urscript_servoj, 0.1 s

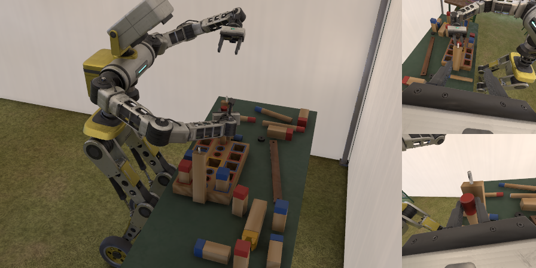R joints 78 24 -94 71 -17 60 -96, 457 59 221, -33 91 -25, 94 34 0, 27. L joints 66 75 -42 87 -38 96 -65, 400 314 391, 0 -87 -50, -100 0 0, 71. Torso joints 366. Base. Camera 830 -1422 1162, -25 78 -57, 95 31 0
servoj([1.3528, 0.4226, -1.6447, 1.2372, -0.3043, 1.0483, -1.6782]) # right
rq_move(193) # right
servoj([1.1577, 1.3159, -0.7303, 1.5137, -0.6651, 1.6799, -1.1350]) # left
rq_move(91) # left
set_torso([0.366])
set_base([0.000, 0.000, 0.0000])

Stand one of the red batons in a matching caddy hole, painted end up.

servoj([1.3228, 0.4126, -1.6437, 1.2113, -0.3130, 1.0550, -1.7031]) # right
rq_move(219) # right
set_base([0.000, 0.000, -0.0001])
